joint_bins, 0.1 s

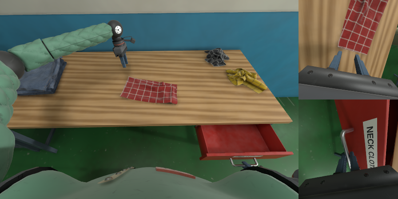R joints 44 93 -131 125 -61 -51 45, 243 -547 689, 71 1 -70, 70 1 71, 12. L joints 74 39 -82 90 93 -89 -45, 808 156 949, -22 -15 -96, -97 11 21, 40. Torso joints 747. Base. Head 0 54. Camera 135 -4 1495, 58 0 -82, 0 -100 0

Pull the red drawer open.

128 128 128 128 128 128 128 0 128 128 128 128 128 128 128 93 128 128 128 128 128 128
